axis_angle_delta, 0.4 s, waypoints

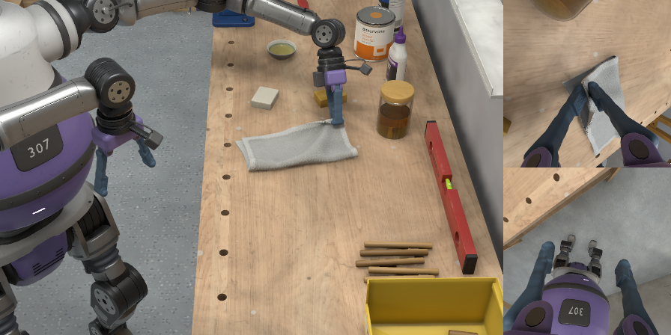R 444 29 224, 0 0 -100, 0 -100 0, 100. L 476 627 46, 41 -28 -87, 72 -49 50, 4. Camera 1396 -564 1167, -54 53 -65, 71 71 -2

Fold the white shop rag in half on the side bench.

right position: 0.0 0.0 0.0
left position: 0.0 0.0 -1.6; gripper: 3.0
